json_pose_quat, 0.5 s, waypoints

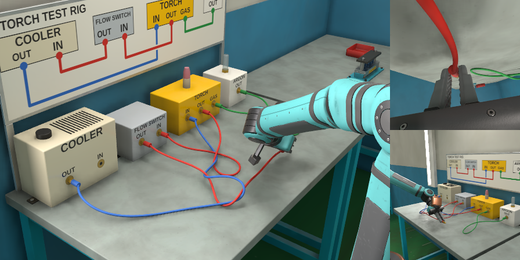R 272 -538 44, -26 -72 -64, 94 -35 0, 13. Camera 220 771 750, 22 -86 -45, -97 -26 2
{"arm": {"position": [0.272, -0.538, 0.044], "rotation": [0.241, 0.744, 0.519, -0.346], "gripper": 0.013}}

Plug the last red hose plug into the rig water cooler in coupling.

{"arm": {"position": [0.442, -0.412, 0.097], "rotation": [0.337, 0.544, 0.725, -0.254], "gripper": 0.000}}
